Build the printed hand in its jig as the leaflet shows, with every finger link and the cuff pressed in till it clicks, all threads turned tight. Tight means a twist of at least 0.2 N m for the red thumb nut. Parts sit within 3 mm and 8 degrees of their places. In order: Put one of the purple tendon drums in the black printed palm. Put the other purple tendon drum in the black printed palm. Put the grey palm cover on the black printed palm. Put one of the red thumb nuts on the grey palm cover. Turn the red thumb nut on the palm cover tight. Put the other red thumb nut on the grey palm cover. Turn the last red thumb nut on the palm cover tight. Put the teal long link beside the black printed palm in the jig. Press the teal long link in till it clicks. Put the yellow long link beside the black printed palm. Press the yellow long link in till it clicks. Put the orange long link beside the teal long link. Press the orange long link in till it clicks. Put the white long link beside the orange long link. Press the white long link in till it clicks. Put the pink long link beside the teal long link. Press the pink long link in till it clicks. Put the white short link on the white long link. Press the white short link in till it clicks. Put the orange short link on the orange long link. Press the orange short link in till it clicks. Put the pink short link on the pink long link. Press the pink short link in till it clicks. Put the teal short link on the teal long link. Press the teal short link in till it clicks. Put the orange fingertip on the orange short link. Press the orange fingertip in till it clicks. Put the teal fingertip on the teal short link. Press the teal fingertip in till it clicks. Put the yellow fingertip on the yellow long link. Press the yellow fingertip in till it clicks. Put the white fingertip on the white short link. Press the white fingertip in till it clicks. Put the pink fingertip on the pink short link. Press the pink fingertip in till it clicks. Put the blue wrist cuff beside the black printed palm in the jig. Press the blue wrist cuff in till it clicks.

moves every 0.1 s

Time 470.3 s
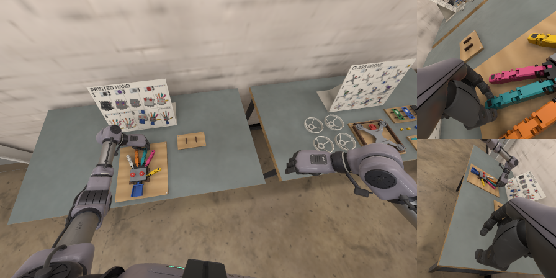C566 R584635276500600500402500520013t515527624i522567626m505544574r489540566l473538559e637587198 L404703323500600500402500480006t515469624i522440625m505457574r489460566l473462559e401633248

L499500500t501485495i499513495
Lt501487496m500500497r500500497
Lm500500497r500500497l500500498
L498500500500501500500m500500497l500500498
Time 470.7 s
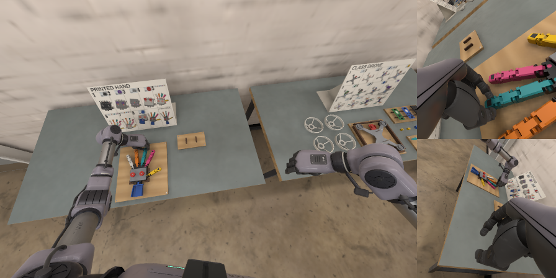C566 R584635276500600500402500520013t515527624i522567626m505544574r489540566l473538559e637587198 L404703323500600500402500480004t515468624i522441625m505456570r489460562l473462556e401633248

Lm500500497r500500497l500500498
L498499500m500500497r500499497l500500498
hold
Lt501491498i499509497m500500498
Lt501497499i500503499m500500501r500501501
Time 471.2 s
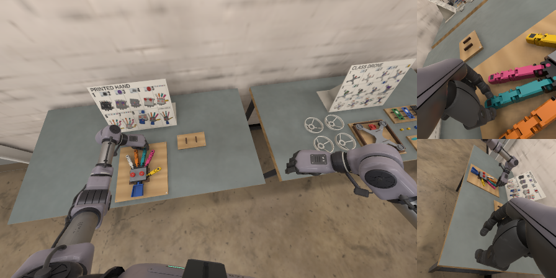C566 R584635276500600500402500520013t515527624i522567626m505544574r489540566l473538559e637587198 L403703323500600500402500480004t515468624i522440625m505456566r488459558l473462554e401633248

Lt500501500i500499500l500500501
hold
Lt500501500i500499500
Lt500501500
Lt500503500i500497500
Lt500504500i500497500
Lt500503500i500497500m500500501r500500501l500500501
